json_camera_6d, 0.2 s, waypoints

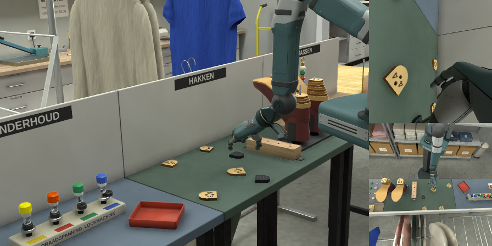R 201 81 1704, 4 62 79, -100 3 3, 51, tips 15 1 124, 15 92 125, 6 43 74. Base. Camera 1440, -4 -96 -28
{"arm": {"position": [0.201, 0.081, 1.704], "rotation": [0.001, 0.787, -0.617, -0.999, 0.028, 0.034], "gripper": 0.051, "thumb": [0.015, 0.001, 0.124], "index": [0.015, 0.092, 0.125], "middle": [0.006, 0.043, 0.074]}, "base": [0.000, 0.000, 0.000]}

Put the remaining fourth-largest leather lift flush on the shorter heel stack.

{"arm": {"position": [0.171, 0.139, 1.687], "rotation": [0.142, 0.859, -0.492, -0.986, 0.080, -0.145], "gripper": 0.051, "thumb": [0.015, 0.001, 0.124], "index": [0.015, 0.093, 0.125], "middle": [0.006, 0.044, 0.075]}, "base": [0.000, 0.000, 0.001]}
